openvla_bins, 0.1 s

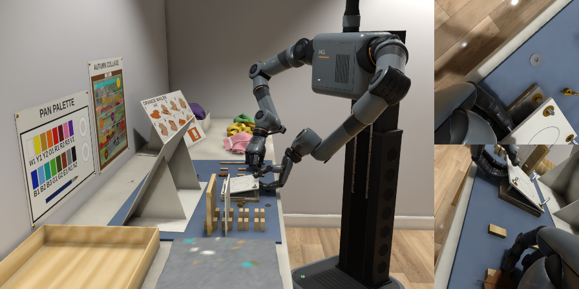R 167 102 1729, 2 97 26, -51 23 -83, 11, tips 17 28 108, 26 68 109, 6 44 73, -13 40 66. L 145 125 1459, -98 19 12, -20 -97 -11, 12, tips 17 -33 123, 25 -61 125, 6 -61 125, -14 -61 121. Base. Camera 557, -2 -97 -26

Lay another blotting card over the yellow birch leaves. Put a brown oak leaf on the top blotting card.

128 128 128 128 128 128 24 128 130 128 128 126 128 128 128 129 128 128 129 128 128 128 128 128 128 36 128 128 128 128 128 128 128 128 128 128 128 128 128 128 128
